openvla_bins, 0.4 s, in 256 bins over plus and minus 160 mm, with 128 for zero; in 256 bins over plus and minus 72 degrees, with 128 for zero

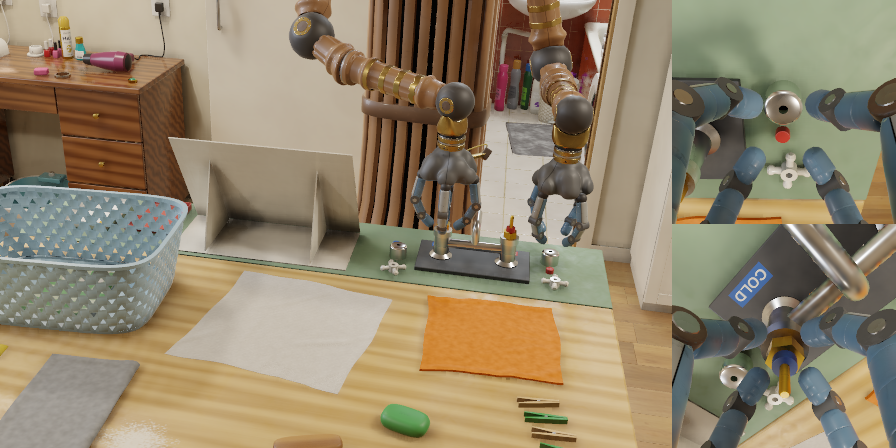R 245 -7 1836, -3 90 44, -21 43 -88, 43, tips 0 -32 178, 31 0 179, 0 31 179, -31 0 179. L 499 20 1842, -3 90 44, 83 -23 51, 53, tips 0 37 178, 36 0 178, 0 -36 179, -37 0 179. Base. Camera 899, 2 -90 -44

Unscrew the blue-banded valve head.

128 127 128 128 128 128 46 128 131 128 124 128 128 128 124 129 133 128 128 128 128 128 128 128 128 70 128 128 128 128 128 128 128 128 128 128 128 128 128 128 128
